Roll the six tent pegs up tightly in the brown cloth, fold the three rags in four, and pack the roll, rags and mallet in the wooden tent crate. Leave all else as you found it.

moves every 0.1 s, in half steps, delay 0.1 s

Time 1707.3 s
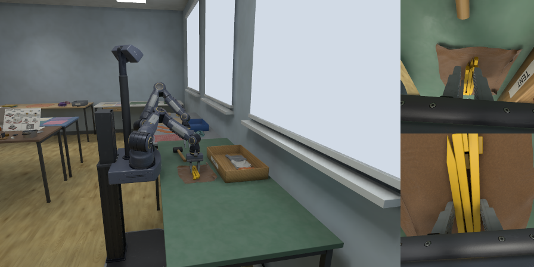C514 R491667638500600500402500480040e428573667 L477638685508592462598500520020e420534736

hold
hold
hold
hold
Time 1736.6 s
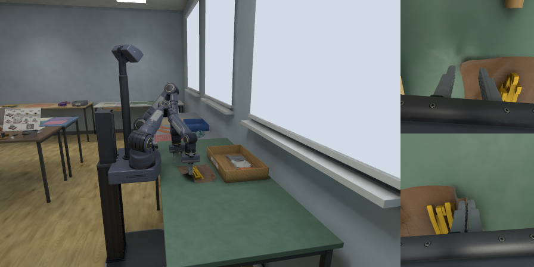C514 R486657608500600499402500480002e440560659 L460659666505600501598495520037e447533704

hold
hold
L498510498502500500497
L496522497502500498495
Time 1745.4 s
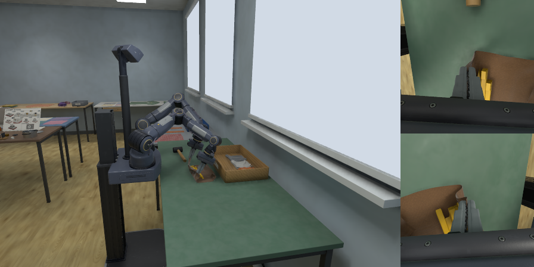C514 R497656610452587490414451482002e463572652 L482653671461592492590540519002e458553719

R508504499498500512500 L518504503497500516500
R508504501498500512500 L518506503497500516500
R508504501498500512500 L516508501497500516500
R508504501498500512500 L514508503497500516500
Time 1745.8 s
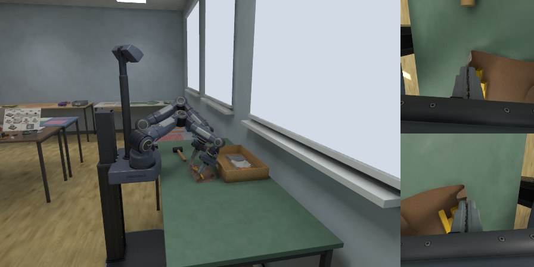C514 R500657611445583488419444483002e467576650 L486654671450586490584551518002e463560718

R506504501500500512500 L514510503497500516500
R506504501500500510500 L514512503497500516500
R506506499498500510500 L514514503497500518500
R506504499496500509500 L512512500497500516500
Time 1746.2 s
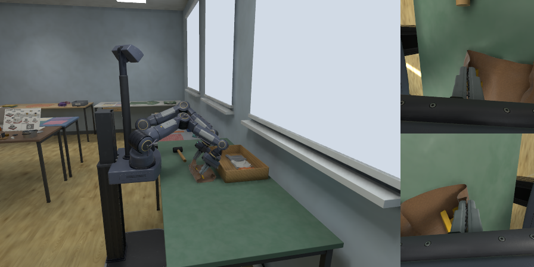C514 R501658611439578487424437484002e471579647 L490657672440579488577561517002e468568716

R504502501499500508500 L506506499498500510500
hold
hold
hold
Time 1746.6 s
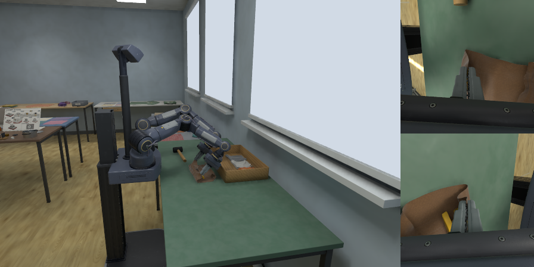C514 R502659611435575487427434485002e474582645 L491658672435575487573566516002e471574714

L498500500
hold
hold
L496500499
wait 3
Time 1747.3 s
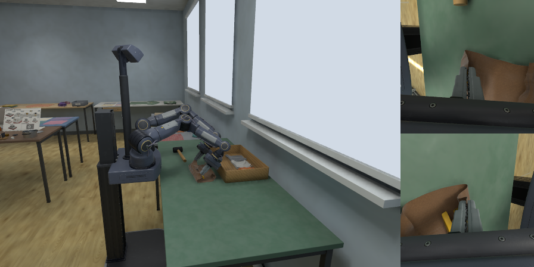C514 R502659611435575487427434484002e474582645 L491658672435575487574566516002e471574714

R502502500500500502500 L500502500498500502500
R506504501499500504500 L502506500497500504500
R506506499499502506500 L504508501499500506500
R506506499 L504508501499500506500
R506508501499500504500 L504508501
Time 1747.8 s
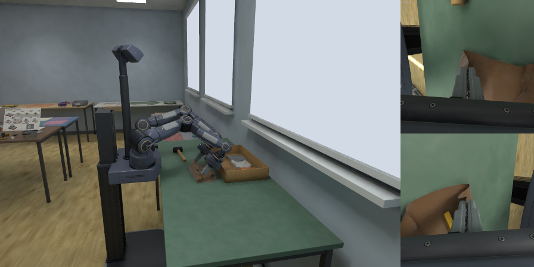C514 R504660612433573486428432485002e476584644 L492660673434573486572568515002e472576714

R506508501499500504500 L502508500499500504500
R506508501499500504500 L502508500499500504500
R506508501499500504500 L502508498499500504500
R504508501 L500510498
